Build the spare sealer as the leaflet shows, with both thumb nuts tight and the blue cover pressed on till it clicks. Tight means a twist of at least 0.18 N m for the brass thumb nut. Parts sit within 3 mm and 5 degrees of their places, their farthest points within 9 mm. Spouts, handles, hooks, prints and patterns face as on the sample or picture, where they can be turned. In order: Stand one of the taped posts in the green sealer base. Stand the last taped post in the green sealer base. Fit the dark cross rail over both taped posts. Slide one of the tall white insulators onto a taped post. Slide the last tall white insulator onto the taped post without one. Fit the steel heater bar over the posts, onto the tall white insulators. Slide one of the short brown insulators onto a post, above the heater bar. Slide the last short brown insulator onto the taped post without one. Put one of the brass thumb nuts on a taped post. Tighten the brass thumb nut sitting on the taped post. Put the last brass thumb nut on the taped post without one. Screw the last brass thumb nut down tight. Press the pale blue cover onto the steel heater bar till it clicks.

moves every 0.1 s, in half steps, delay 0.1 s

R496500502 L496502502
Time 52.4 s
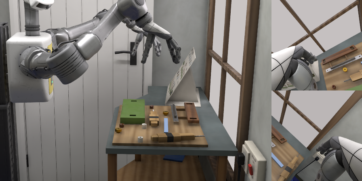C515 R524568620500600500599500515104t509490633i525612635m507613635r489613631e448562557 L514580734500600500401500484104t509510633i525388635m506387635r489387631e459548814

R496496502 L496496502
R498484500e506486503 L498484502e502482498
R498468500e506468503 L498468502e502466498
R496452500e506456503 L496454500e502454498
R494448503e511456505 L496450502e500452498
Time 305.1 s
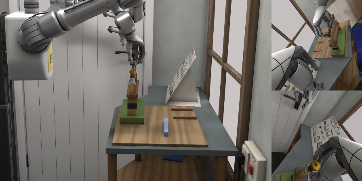C515 R499592749499600500559500581031t515527634i525575635m507574635r489573632e492508648 L487580816500600500437500578020t514474634i516424635m507453580r489457571e387530851

Rt500503500i500496500m500499499r500496500
Rt501511497i499497499m499497498
Rt502523492i498491496m499493497
Rt502522492i498490496
R500502498500504500500t502523492i499487496m500490497r500498500
R500502498500514498500t502522493r500497500
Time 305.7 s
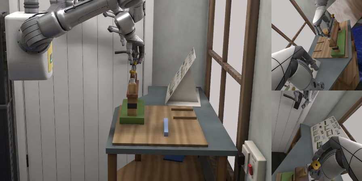C515 R499592749499600500559500581020t516533634i525570635m506570635r489566632e492508648 L487580816500600500437500578020t514474634i516424635m507453580r489457571e387530851

R498500498500526498500t501522493
R496502499500542498500t501522492i498488496
R498502498500552500500t501522492
R498500498500556500500t502525491i498487496m499489496e477472555
R498502498500556500500t502528489i498485495m499488495
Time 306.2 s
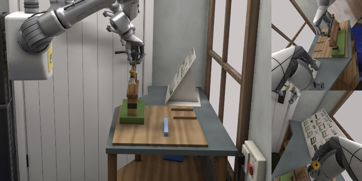C515 R499592749500600500575500566020t516533634i526568635m507570636r489564632e489503655 L487580816500600500437500578020t514474634i516424635m507453580r489457571e387530851

R498502498500558498500t503531487i497484494m500487495
R498500498500558498500t503531487i497484494m500487495
R498500498498556500500t503531487
R498500498498554500500t502531488
R498500498500544500500t502530488
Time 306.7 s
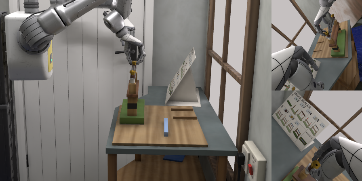C515 R499592749500600501599500516019t516534634i526568635m507570636r489563632e483500669 L487580816500600500437500578020t514474634i516424635m507453580r489457571e387530851

R498500498500530500500t502530488
R498502496500516500500t502530487
Rt502530487m500486494
Rt502530487
R500500496t502530487
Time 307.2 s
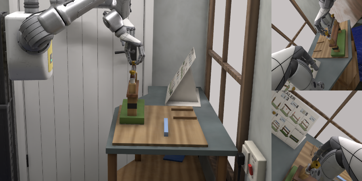C515 R499592750500600500600500493018t516534634i526567635m507570636r489563632e481500676 L487580816500600500437500578020t514474634i516424635m507453580r489457571e387530851

R500500496500504500500t502530487
R500500496500514500500t502530487
R498500496500526500500t502530488
R498500498500540500500t502530488
R498500498500548500500t502530488
R500500496500544500500t502530487
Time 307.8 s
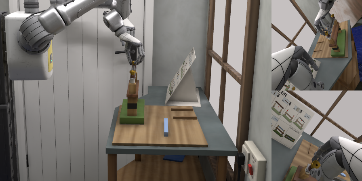C515 R499592750500600500598500481018t516534634i526567635m508570636r489563632e480501679 L487580816500600500437500578020t514474634i516424635m507453580r489457571e387530851

R500500496500532500500t502530487
Rt502530488
Rt502530488m498485494
Rt502530488
Rt502530488
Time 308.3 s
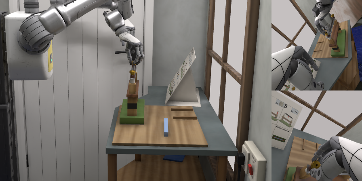C515 R499592750500600500590500456018t516534634i526567635m507570636r489563632e479503684 L487580816500600500437500578020t514474634i516424635m507453580r489457571e387530851

Rt501520493i498490497m500490496
Rt500505499i499498499m501498499
Rt500499500i500501500m501501500
Rm500501500r500501500
Rt500500499i500501500m500501500r500502500
Ri500501500m500501500
Rt500498500i500504500m500504500r500504500
Rt499493500i499509500m500506500r500510500
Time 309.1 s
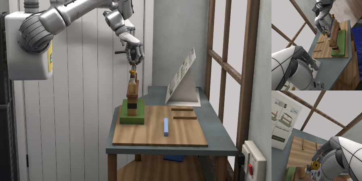C515 R499592749500600500589500455023t515531634i527569635m507572636r489565632e479503684 L487580816500600500437500578020t514474634i516424635m507453580r489457571e387530851

Rt498490500i498510500m499506499r500513500
Rt499493500i499506500
Rt500498500
hold
R498498498
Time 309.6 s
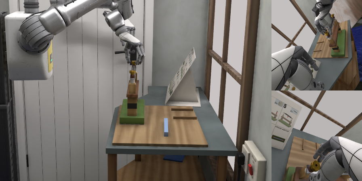C515 R499592750500600500589500455040t514522634i525579635m506579635r489579632e479503684 L487580816500600500437500578020t514474634i516424635m507453580r489457571e387530851

R498486498
R498466496e488478497
R498442496
R504432487t500502500i499499500m500498500r500497500
R531446460500496500500t500501500i499501500m501500500
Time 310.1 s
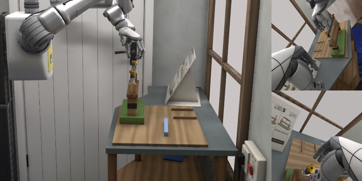C515 R499586750500600500589500455039t514523634i525579635m506579635r489579632e477499683 L487580816500600500437500578020t514474634i516424635m507453580r489457571e387530851

R560470432500492500500t501510499i499496500m500498500
R576488416500490500500t500501500i500499500
R578498412500488500500i500500501m500499500
R572506413500488500500t500511498i500494499m500495499
R564516414500488500500t500499500i500499500m500498500
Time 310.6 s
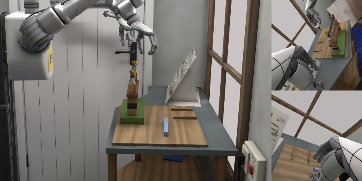C515 R516578732500600500593501463034t515527634i525578635m507577635r489576632e482495663 L487580816500600500437500578020t514474634i516424635m507453580r489457571e388530851

R557528410500488498500t500504500i500497500
R551540409500490498500t499493502i500502501m500501501e517516421
R541552408500490500500t499496501e513518426
R531562410500488500500
R523572412500488500500
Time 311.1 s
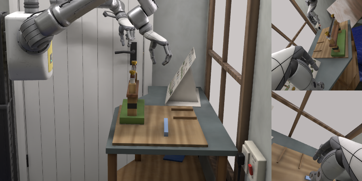C515 R529586711500600500596500471031t515528634i525575636m507575635r489576632e487498641 L487580816500600500437500578020t514474634i516424635m507453580r489457571e387530851

R516576417500488500500
R510580420500488500500
R508582420500488498500
R507584423500490498500
R505586425500490500500
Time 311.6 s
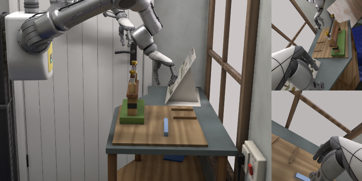C515 R534607688500600500599500484033t515526634i524575636m507575636r489576632e489508624 L487580816500600500437500578020t514474634i516424635m507453580r489457571e387530851

R505590429500488500500e507544459
R504592433500488500500
R503592441500492500500
R502586451500494500500
R502570468
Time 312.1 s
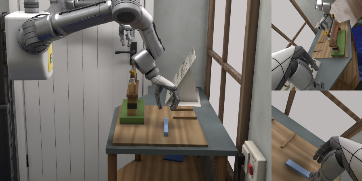C515 R536628673499600500600500492033t515526634i524575636m507575636r489576632e491520613 L487580816500600500437500578020t514474634i516424635m507453580r489457571e387530851

R500548484
R497524494
hold
hold
hold
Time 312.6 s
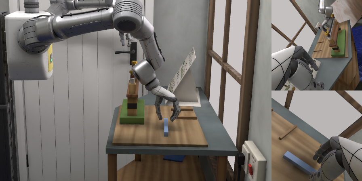C515 R536639668500600500600500494033t515526634i524575636m507575636r489576632e493527611 L487580816500600500437500578020t514474634i516424635m507453580r489457571e387530851

hold
R500500500
hold
hold
hold
R498518498
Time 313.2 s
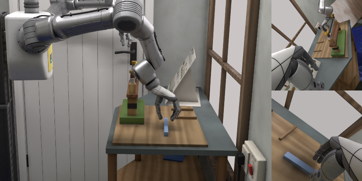C515 R536639669500600500600500493033t515526634i524575636m507575636r489576632e493527611 L487580816500600500437500578020t514474634i516424635m507453580r489457571e387530851

R498536498502498498500
R498542498
R498538498
R498532498e508518515
R498524498
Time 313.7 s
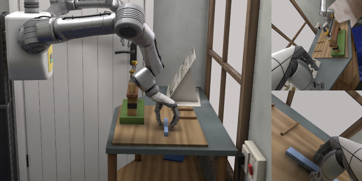C515 R536646669500600500600500494033t515526634i524575636m507575636r489576632e495533612 L487580816500600500437500578020t514474634i516424635m507453580r489457571e387530851

R498512498
hold
Rt500502500i500498500m500498500r500497500
Rt501505500i500494500m500495500r500494500
Rm500495500
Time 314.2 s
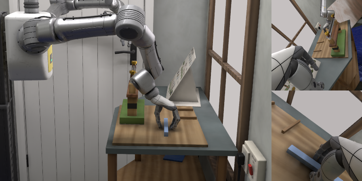C515 R536649669500600500600500494032t515527634i524575636m507574636r489574632e495535614 L487580816500600500437500578020t514474634i516424635m507453580r489457571e387530851

R500504498t501506500i500494500m500494500r500494500
Rt501505500i500494500m500494500r500494500
Rt501505500i500494500m500494500r500494500
Rt501507500i500494500m500494500r500494500
Rt501508500i500494500m500494500r500494500
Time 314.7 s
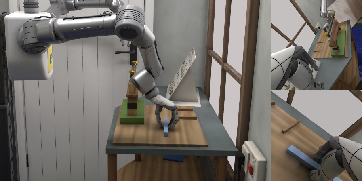C515 R536649669500600501600500494020t515529635i525566636m507566636r489566632e495535614 L487580816500600500437500578020t514474634i516424635m507453580r489457571e387530851

Rt502509499i500494499m500494499r500494500
Ri500493500m500494500r500494499
Rt502512497i500496499m500498499
Rt503521494i499493497m500497498
Rt504530490i498489494m500496496
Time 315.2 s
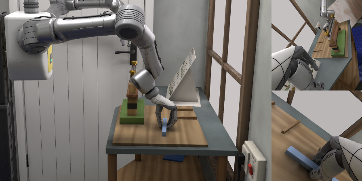C515 R536649669500600501600500494013t515530636i525559637m507559636r489559632e495534614 L487580816500600500437500578020t514474634i516424635m507453580r489457571e387530851

Rt504531489i497488494m499494497r500497499
Rt504530490i497487495r500496498
Rt503529490
Rt503529490
Rt503529490i498486494r500497499
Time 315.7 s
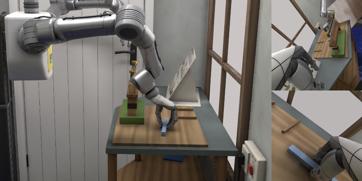C515 R536649669500600501600500494012t515532635i524560636m506560635r489559632e495535614 L487580816500600500437500578020t514474634i516424635m507453580r489457571e387530851

Rt503529490
R500502498t503529490
R500488498t503529490
R500466500t503529490
R499436510t503528490i499485494r500496498
R500412520t502528490
R502402534500498500500t502528490
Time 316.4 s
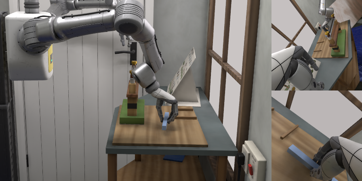C515 R536640670501600501600499494012t515532635i525561636m506560635r489559632e494530613 L487580816500600500437500578020t514474634i516424635m507453580r489457571e387530851

R505402544500496500500t502528490
R506406552500496502500t502528490
R507408558500496502500t502528490e488442532
R508410564500496502500t502528490
R508412566500496500500t502528490
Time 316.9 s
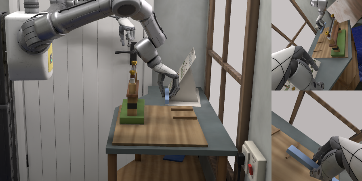C515 R538615683500600500600500497012t515532635i526560636m506560635r489559632e490514617 L487580816500600500437500578020t514474634i516424635m507453580r489457571e387530851

R506414568500496500500t502528490
R502416568500496500500t502528490
R492418569500496502500t502528490
R480420569500496502500t502528490
R460426567502496500500t502528490
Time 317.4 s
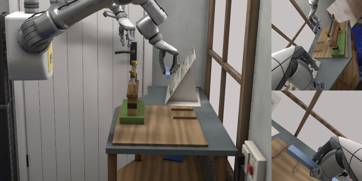C515 R539592702499600500600501501012t515532635i526560636m506560635r489559632e488504627 L487580816500600500437500578020t514474634i516424635m507453580r489457571e387530851

R441438562502496500500t502528490e481458541
R420456550500496500500t502528490
R404476538500496500500t502528490
R395494527500496502500t502528490
R392510521500496502500t502528490
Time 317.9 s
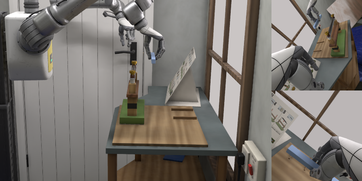C515 R520580716500600500600500504012t515532635i526560636m506560635r489559632e483493636 L487580816500600500437500578020t514474634i516424635m507453580r489457571e387530851

R401528516t502528490e489482540
R417542512t502528490
R448544506t502528490
R476540503t502528490i496485494
R494524499t502528490
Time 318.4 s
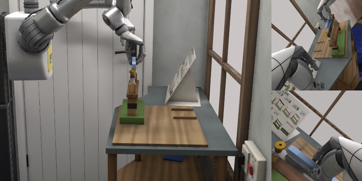C515 R500588720499600500600501506012t515532635i526560636m506560635r489559632e481490645 L487580816500600500437500578020t514474634i516424635m507453580r489457571e387530851

R498510496t502528490
Rt501528491
Rt501528491
Rt501528491
Rt501528490
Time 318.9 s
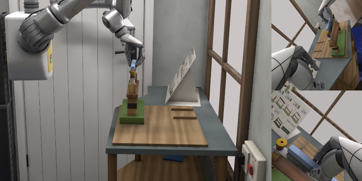C515 R500590720499600500600501506012t516533635i524561636m506560635r489559631e482491647 L487580816500600500437500578020t514474634i516424635m507453580r489457571e387530851

R498504498500498500500t502536486i498480491m500491496
R498510498502496500500t503538484i497478490m500490495r500495498
R498514498t503538484
R498512496t503539484r500493497
R498512498t503540483i491483492m500491496
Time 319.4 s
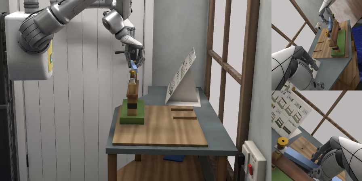C515 R500591720499600501600501507011t515531636i530557635m506560635r489560632e483492647 L487580816500600500437500578020t514474634i516424635m507453580r489457571e387530851

R498514498t503540483m500492497r500494497
R498516498t503540483
R498524496t503539483r500496498
R498530496t503539483i503482492r500497499
R498536496t505539483m499491496
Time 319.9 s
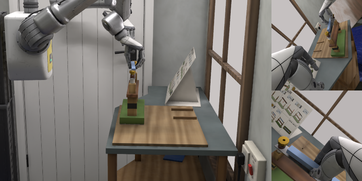C515 R500593721499600501600501508011t515532635i519559635m507559635r489559630e483493647 L487580816500600500437500578020t514474634i516424635m507453580r489457571e387530851

R498542496t505539484
R498548498t505539484
R498552498t505539483
Rt505540484
R504504500500500500500t505540484 L504504500
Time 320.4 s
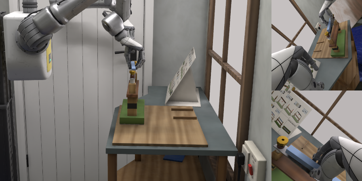C515 R500593720499600502600501507010t515532635i527558635m506558634r489558630e484494648 L486580815500600500437500578020t514474634i516424635m507453580r489457571e388531852

Rt505540484
Rt505540483r500496498
Rt505540483
Rt505540483
Rt505540484r500496498
